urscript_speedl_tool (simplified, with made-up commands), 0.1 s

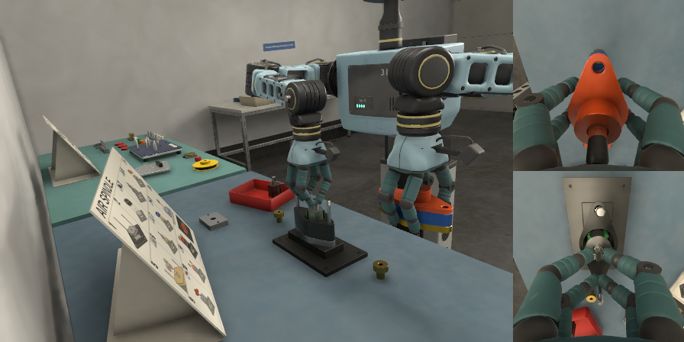R 85 313 763, -3 100 -1, -85 -3 -53, 5, tips 19 -10 131, 19 11 131, -19 5 130, -19 -5 130. L 226 266 533, 0 100 0, -85 0 -53, 42, tips 18 29 131, 19 -29 131, -19 -29 131, -19 29 131. Base. Camera 1297, -3 30 95, 99 11 0

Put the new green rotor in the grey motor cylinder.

right: speedl(in_tool([-0.003, -0.004, 0.022, 0.00, 0.00, 0.00]), a=5)
right: rq_move(255)
right: set_thumb([0.000, 0.000, 0.000])
right: set_index([0.000, 0.000, 0.000])
right: set_middle([0.000, 0.000, 0.000])
right: set_ring([0.000, 0.000, 0.000])
left: speedl(in_tool([0.000, 0.000, 0.000, 0.00, 0.00, 0.00]), a=5)
left: rq_move(194)
left: set_thumb([0.000, 0.000, 0.000])
left: set_index([0.000, 0.000, 0.000])
left: set_middle([0.000, 0.000, 0.000])
left: set_ring([0.000, 0.000, 0.000])
set_base([0.000, 0.000, 0.00])
